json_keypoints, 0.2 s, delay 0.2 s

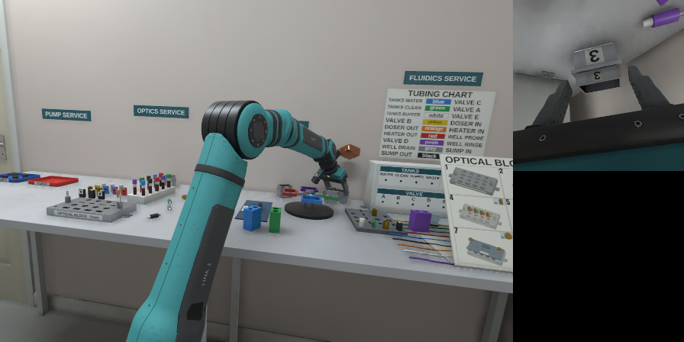R 706 -649 61, 33 -52 -79, 85 53 0, 75. Base. Camera -320 -126 312, 97 -15 -17, -14 -99 5
{"arm": {"points": [666.2, -586.6, 155.3, 665.2, -674.4, 60.5, 745.9, -623.4, 60.5]}, "base": [0.0, 0.0, 0.000]}

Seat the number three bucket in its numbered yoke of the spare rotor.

{"arm": {"points": [666.3, -587.1, 152.0, 674.9, -668.6, 57.3, 736.1, -629.9, 57.2]}, "base": [0.0, 0.1, 0.000]}
